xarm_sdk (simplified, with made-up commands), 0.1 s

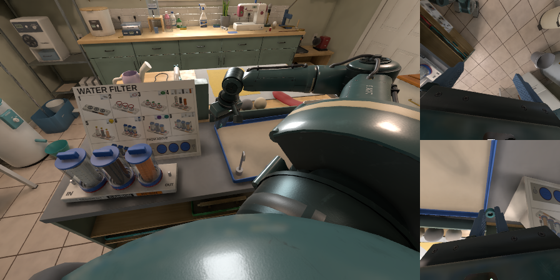R 404 -434 990, 24 -5 -97, 20 98 0, 21. L 330 419 1206, 0 0 -100, 0 100 0, 110. Base. Head -45 46. Camera 86 -57 1403, 49 -49 -72, -71 -71 0
right.set_servo_cartesian([404.5, -434.4, 990.3, -179.9, 14.2, 168.5])
right.set_gripper_position(160)
left.set_servo_cartesian([330.0, 419.0, 1206.4, -180.0, 0.0, -179.9])
left.set_gripper_position(850)
base.move(0.0, 0.0, 0.0)
head.move(-44.9, 45.7)

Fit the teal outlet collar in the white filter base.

right.set_servo_cartesian([394.4, -392.5, 993.3, -179.9, 14.2, 177.5])
right.set_gripper_position(124)
left.set_servo_cartesian([330.1, 418.9, 1206.2, -180.0, 0.0, -179.9])
head.move(-44.8, 45.7)
